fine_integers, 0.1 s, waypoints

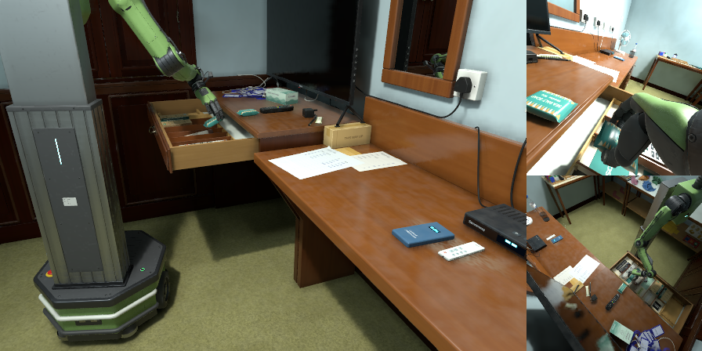R 274 -504 810, 7 -32 -95, -94 -35 5, 47, tips 15 15 124, 23 77 126, 6 77 125, -10 42 56. Base. Camera -1381 -609 1226, 92 -6 -39, -6 -100 0
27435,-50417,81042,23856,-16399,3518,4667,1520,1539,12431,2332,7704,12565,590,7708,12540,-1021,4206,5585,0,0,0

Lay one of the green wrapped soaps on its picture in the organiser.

26412,-49583,78400,23253,-17267,3634,3221,1640,3657,12045,2242,6578,12330,633,6676,12203,-1019,4210,5578,-4,0,2
